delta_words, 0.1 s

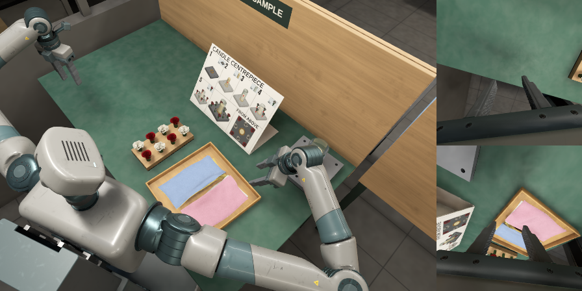R 148 924 470, -42 88 24, -41 5 -91, 63. L -593 840 860, 0 100 0, 92 0 -39, 61. Base. Camera 1078, 1 84 54, 100 -1 0

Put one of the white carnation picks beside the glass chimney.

R left 32 down 9 away 31 tipnear 1 ccw 3 tipleft 2 L right 0 B500500500
